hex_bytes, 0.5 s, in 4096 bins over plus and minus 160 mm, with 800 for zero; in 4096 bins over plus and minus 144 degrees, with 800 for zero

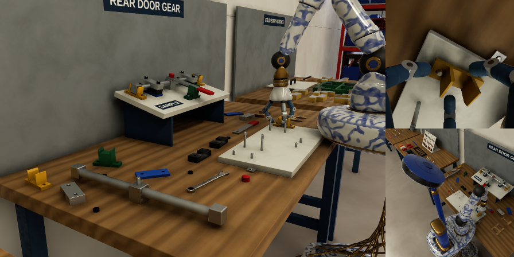R 366 338 1334, 6 100 -4, 84 -8 -53, 57, tips 0 -36 138, 32 18 138, -31 18 138. Base. Camera 376, 0 26 96, 100 0 0

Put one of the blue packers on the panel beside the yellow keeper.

92063D63780C8018DC996800800800800800800800800800800800800
